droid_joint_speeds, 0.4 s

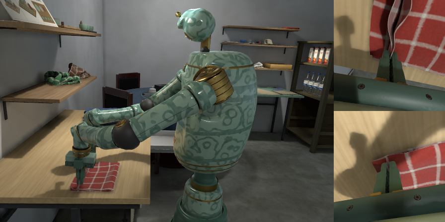R joints 49 6 -48 61 66 -105 -21, 540 -92 834, 8 2 -100, -100 -1 -8, 3. L joints 64 17 -81 65 86 -89 -13, 532 109 833, 7 0 -100, -100 -2 -7, 3. Torso joints 390. Base. Camera 220 1045 1397, -3 -97 -26, -100 2 5

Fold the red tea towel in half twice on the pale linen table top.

[0.08, -0.08, 0.01, -0.24, 0.01, 0.06, -0.12, 0.99, 0.01, -0.10, 0.03, -0.23, 0.07, 0.00, -0.15, 0.99, 0.000, 0.000, 0.000, 0.000]
